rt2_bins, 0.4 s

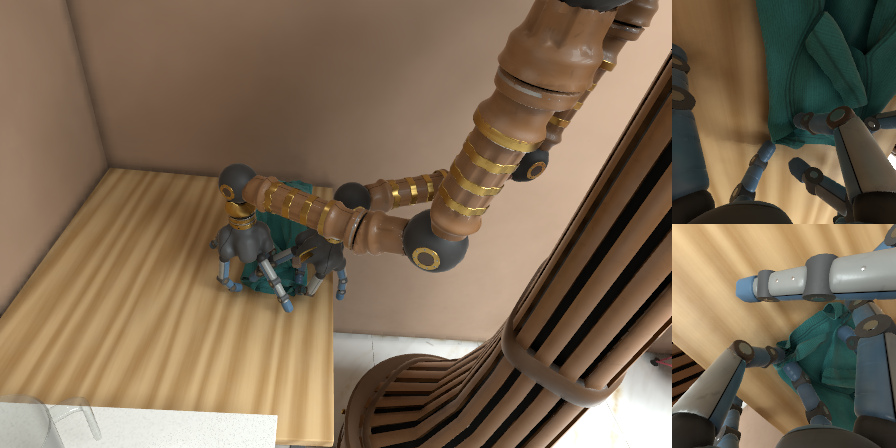R 433 229 15, 24 25 -94, 73 -68 0, 2, tips 0 -12 175, 115 0 177, 1 10 173, -116 0 177. L 535 302 22, -6 -3 -100, -9 -100 4, 45, tips 0 32 178, 146 0 158, 0 -32 179, -146 0 158. Camera -21 806 827, 42 -65 -63, -78 -62 12

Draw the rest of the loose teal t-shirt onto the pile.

0 128 128 128 128 128 128 255 128 128 128 128 128 128 128 128 128 128 128 128 129 128 126 128 128 128 205 128 128 129 129 128 127 128 127 129 127 128 127
